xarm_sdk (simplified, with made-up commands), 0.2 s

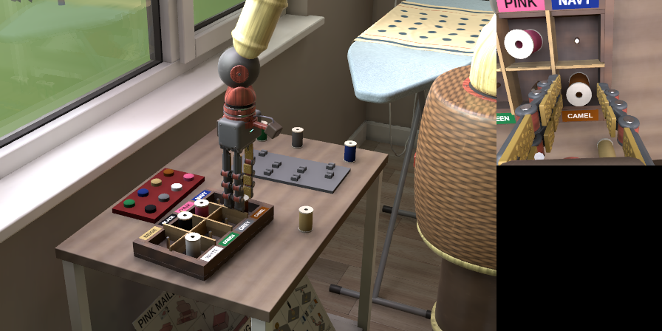R 510 254 809, 0 0 -100, -10 -100 0, 44. Camera -85 1468 1541, 39 -81 -44, -90 -43 -1
arm.set_servo_cartesian([510.2, 253.8, 808.7, 179.9, 0.3, -5.6])
arm.set_gripper_position(281)

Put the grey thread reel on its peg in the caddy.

arm.set_servo_cartesian([511.2, 248.2, 828.8, 180.0, 0.2, -5.6])
